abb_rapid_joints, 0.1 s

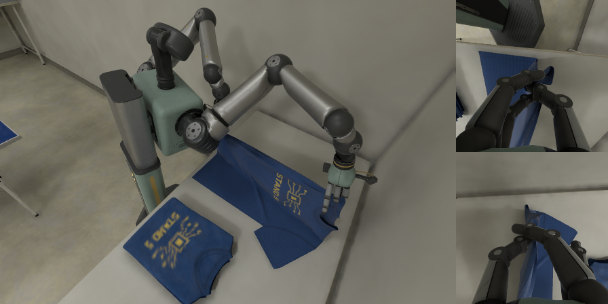R joints 129 2 88 101 66 26 -48, 371 -662 281, 10 -28 -95, -92 -38 2, 0, tips 0 -6 144, 23 -21 135, 0 12 147, -23 78 145. L joints 131 -3 -93 126 -58 29 68, 251 -86 173, -3 -2 -100, 93 37 -3, 0, tips 0 -1 141, 23 10 140, 0 -17 148, -23 8 142. Torso joints 624. Base. Camera -225 -767 942, 43 53 -74, 82 -56 7
T_ROB_R: MoveAbsJ [128.5,2.3,87.5,100.9,66.4,26.2,-47.9], vmax, fine, tool0;
T_ROB_R: g_MoveTo 0.4;
T_ROB_R: Set_thumb [0.0,-5.8,143.8];
T_ROB_R: Set_index [23.0,-20.7,134.9];
T_ROB_R: Set_middle [0.0,12.3,147.2];
T_ROB_R: Set_ring [-23.0,77.6,144.9];
T_ROB_L: MoveAbsJ [130.8,-2.8,-93.4,125.7,-57.6,29.1,68.0], vmax, fine, tool0;
T_ROB_L: g_MoveTo 0.0;
T_ROB_L: Set_thumb [0.0,-0.8,141.5];
T_ROB_L: Set_index [23.0,10.3,139.5];
T_ROB_L: Set_middle [0.0,-17.0,147.6];
T_ROB_L: Set_ring [-23.0,7.9,142.0];
Set_torso [624.2];
Set_base [0.0,0.0,0.0];

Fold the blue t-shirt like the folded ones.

T_ROB_R: MoveAbsJ [127.1,1.9,89.4,100.5,65.5,24.5,-46.3], vmax, fine, tool0;
T_ROB_R: g_MoveTo 0.0;
T_ROB_R: Set_thumb [0.0,21.5,125.1];
T_ROB_R: Set_index [23.0,-20.1,135.1];
T_ROB_R: Set_middle [0.0,-16.6,133.1];
T_ROB_R: Set_ring [-23.0,78.5,144.7];
T_ROB_L: MoveAbsJ [129.7,-1.5,-95.8,125.1,-56.0,28.9,66.0], vmax, fine, tool0;
T_ROB_L: Set_thumb [0.0,-22.4,124.9];
T_ROB_L: Set_index [23.0,11.5,139.1];
T_ROB_L: Set_middle [0.0,6.4,138.5];
T_ROB_L: Set_ring [-23.0,14.6,138.0];
Set_base [0.0,-0.1,0.0];
